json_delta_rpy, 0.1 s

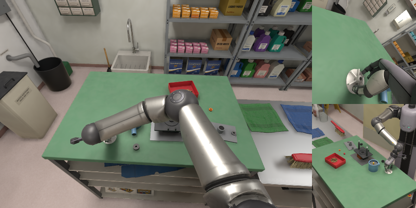R 530 32 21, 0 0 -100, 92 -39 0, 23, tips 12 15 104, 13 64 105, 5 36 62, -8 34 55. Base. Head -22 48. Camera 124 -31 622, 62 -25 -74, -38 -93 0

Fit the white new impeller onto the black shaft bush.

{"arm": {"position": {"x": 0.2, "y": 0.3, "z": -0.3}, "grip": 0.20, "thumb": {"thumb_x": -0.1, "thumb_y": 2.5, "thumb_z": 0.0}, "index": {"index_x": 0.0, "index_y": -1.9, "index_z": 0.0}}}
